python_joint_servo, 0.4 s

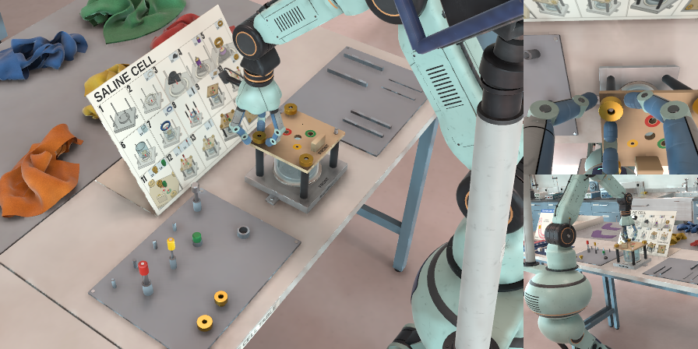R joints 1 23 101 0 48 119, 483 -7 131, 0 0 -100, -50 -86 0, 37, tips 0 -27 146, 23 13 146, -23 13 146. Torso joints 269. Base. Camera -181 870 1100, 43 -57 -70, -80 -60 -1
arm.servo_j([0.014, 0.407, 1.757, 0.001, 0.830, 2.085])
arm.gripper.move(0.037)
arm.move_thumb(0.000, -0.027, 0.146)
arm.move_index(0.023, 0.013, 0.146)
arm.move_middle(-0.023, 0.013, 0.146)
torso.move(0.269)
base.move(0.000, 0.000, 0.000)

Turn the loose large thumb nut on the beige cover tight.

arm.servo_j([0.015, 0.407, 1.757, 0.005, 0.830, 1.122])
arm.move_thumb(0.000, -0.027, 0.147)
arm.move_index(0.023, 0.014, 0.146)
